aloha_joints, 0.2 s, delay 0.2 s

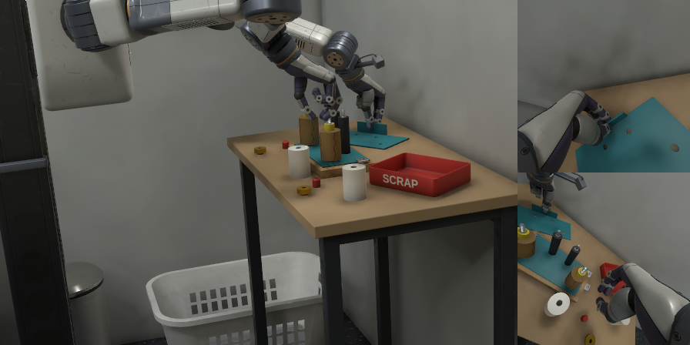R joints 99 39 -112 124 -132 73 -85, 502 -111 144, 0 -1 -100, 100 0 0, 9, tips 16 38 121, 23 62 123, 6 63 123, -10 40 65, -21 39 59. L joints 83 19 -112 51 67 -55 80, 743 209 27, -7 -7 -100, -85 -52 9, 0, tips 17 -39 124, 24 -51 125, 6 -51 125, -10 -43 56, -22 -42 51. Torso joints 698. Base. Camera -4 -1795 540, 21 94 -28, 97 -24 -8
[1.453, 0.325, -1.963, 0.883, 1.174, -0.963, 1.396, 0.00, 0.017, -0.039, 0.124, 0.024, -0.051, 0.125, 0.006, -0.051, 0.125, -0.010, -0.043, 0.056, -0.022, -0.042, 0.051, 1.731, 0.685, -1.950, 2.159, -2.300, 1.271, -1.478, 0.10, 0.016, 0.038, 0.121, 0.023, 0.062, 0.123, 0.006, 0.063, 0.123, -0.010, 0.040, 0.065, -0.021, 0.039, 0.059, 0.698, 0.000, 0.000, 0.000]

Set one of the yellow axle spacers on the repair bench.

[1.459, 0.329, -1.960, 0.890, 1.179, -0.968, 1.394, 0.00, 0.024, -0.092, 0.081, 0.015, -0.021, 0.105, 0.003, -0.026, 0.107, -0.010, -0.043, 0.056, -0.021, -0.042, 0.051, 1.744, 0.529, -1.902, 1.994, -2.208, 1.277, -1.499, 0.30, 0.015, 0.025, 0.125, 0.024, 0.069, 0.125, 0.006, 0.069, 0.125, -0.010, 0.040, 0.066, -0.021, 0.039, 0.060, 0.696, 0.000, 0.000, 0.000]
